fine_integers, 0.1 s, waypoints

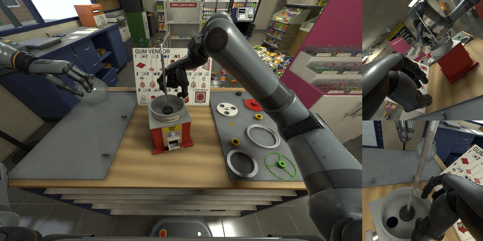R 496 32 210, -30 16 -94, 63 78 -7, 26, tips 17 17 108, 26 75 110, 6 44 71, -13 41 63. L 522 363 211, 8 -40 -91, -19 89 -41, 23, tips 17 -27 124, 25 -66 124, 6 -67 124, -13 -40 66. Base. Head 0 46. Camera 130 1 455, 70 0 -72, 0 -100 0
49591,3176,21016,-9458,-26313,-703,2600,1696,1679,10786,2649,7455,10963,560,4404,7149,-1320,4056,6331,52183,36256,21082,-3097,30170,-6423,2299,1687,-2708,12387,2527,-6622,12444,560,-6692,12439,-1312,-4032,6647,0,0,0,-1,8016

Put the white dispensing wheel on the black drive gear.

52335,867,22194,-9569,-26312,-609,2560,1692,1741,10795,2621,7463,10958,560,4418,7344,-1334,4046,6480,52212,36220,21070,-3062,30136,-6422,2365,1678,-2613,12347,2561,-6654,12428,560,-6697,12436,-1328,-4029,6604,74,0,0,4,8015
